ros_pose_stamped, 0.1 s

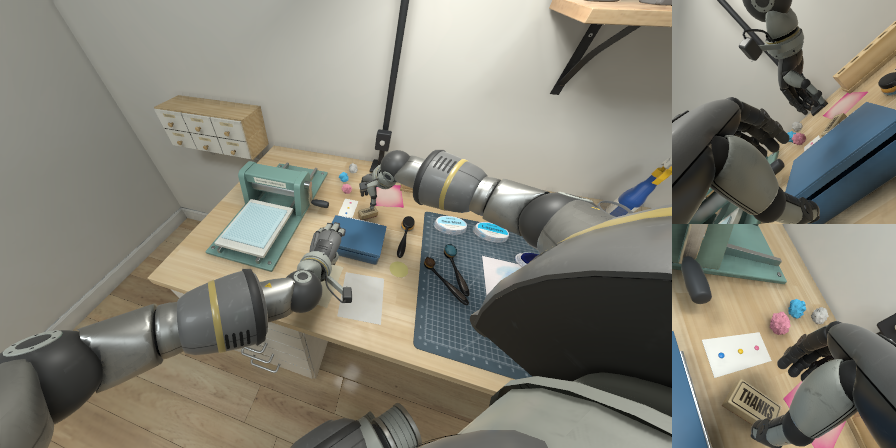R 664 -393 824, -1 0 -100, 98 -18 -1, 51, tips 13 8 105, 18 72 106, 3 72 105, -10 74 102, -23 76 91. L 537 -218 837, 41 -40 -82, -58 58 -57, 56, tips 13 -5 105, 17 -74 105, 4 -73 105, -10 -74 102, -23 -75 91. Camera 202 -37 1323, 61 -32 -73, -47 -88 0
right_pose: {position: {x: 0.6639, y: -0.3931, z: 0.8240}, orientation: {x: -0.767, y: -0.641, z: 0.002, w: 0.005}}
right_gripper: {position: 0.0512}
right_thumb: {thumb_x: 0.0126, thumb_y: 0.0084, thumb_z: 0.1046}
right_index: {index_x: 0.0177, index_y: 0.0720, index_z: 0.1061}
right_middle: {middle_x: 0.0035, middle_y: 0.0724, middle_z: 0.1053}
right_ring: {ring_x: -0.0103, ring_y: 0.0745, ring_z: 0.1022}
right_little: {little_x: -0.0235, little_y: 0.0764, little_z: 0.0911}
left_pose: {position: {x: 0.5366, y: -0.2176, z: 0.8371}, orientation: {x: -0.366, y: 0.881, z: -0.277, w: 0.116}}
left_gripper: {position: 0.0562}
left_thumb: {thumb_x: 0.0126, thumb_y: -0.0048, thumb_z: 0.1048}
left_index: {index_x: 0.0175, index_y: -0.0737, index_z: 0.1053}
left_middle: {middle_x: 0.0035, middle_y: -0.0735, middle_z: 0.1052}
left_ring: {ring_x: -0.0103, ring_y: -0.0743, ring_z: 0.1021}
left_little: {little_x: -0.0230, little_y: -0.0754, little_z: 0.0912}

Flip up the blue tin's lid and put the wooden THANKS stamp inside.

right_pose: {position: {x: 0.6627, y: -0.3932, z: 0.8200}, orientation: {x: -0.767, y: -0.641, z: 0.001, w: 0.002}}
right_gripper: {position: 0.0563}
right_thumb: {thumb_x: 0.0127, thumb_y: 0.0054, thumb_z: 0.1043}
right_index: {index_x: 0.0176, index_y: 0.0736, index_z: 0.1062}
right_middle: {middle_x: 0.0035, middle_y: 0.0741, middle_z: 0.1054}
right_ring: {ring_x: -0.0104, ring_y: 0.0745, ring_z: 0.1022}
right_little: {little_x: -0.0235, little_y: 0.0762, little_z: 0.0912}
left_pose: {position: {x: 0.5366, y: -0.2175, z: 0.8351}, orientation: {x: -0.367, y: 0.881, z: -0.276, w: 0.117}}
left_gripper: {position: 0.0568}
left_thumb: {thumb_x: 0.0127, thumb_y: -0.0044, thumb_z: 0.1048}
left_index: {index_x: 0.0172, index_y: -0.0742, index_z: 0.1058}
left_middle: {middle_x: 0.0035, middle_y: -0.0737, middle_z: 0.1052}
left_ring: {ring_x: -0.0104, ring_y: -0.0745, ring_z: 0.1021}
left_little: {little_x: -0.0229, little_y: -0.0744, little_z: 0.0922}
